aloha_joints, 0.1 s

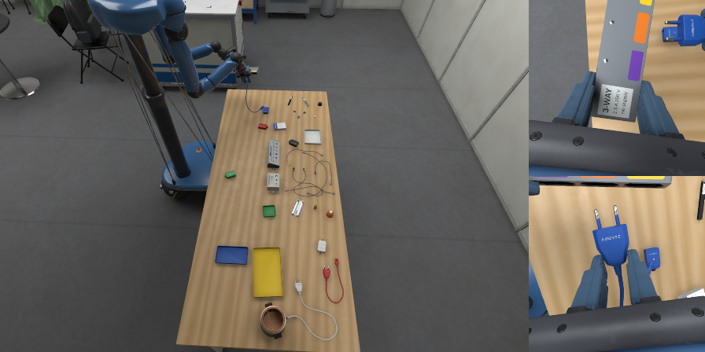R joints -10 -2 115 6 -89 132, 486 -122 1027, 36 17 -92, 81 -54 22, 26. L joints -22 -6 112 7 -64 153, 496 17 1030, 57 -36 -74, -69 -70 -18, 49. Torso joints 845. Base. Camera -205 -1678 2206, 28 53 -80, 88 -47 -1
[-0.389, -0.111, 1.957, 0.131, -1.120, 2.677, 0.53, -0.169, -0.041, 2.002, 0.108, -1.561, 2.312, 0.28, 0.845, 0.000, 0.000, 0.000]

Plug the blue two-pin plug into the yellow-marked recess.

[-0.387, -0.109, 1.957, 0.134, -1.121, 2.674, 0.42, -0.142, -0.032, 1.999, 0.084, -1.564, 2.430, 0.00, 0.845, 0.000, 0.000, 0.000]
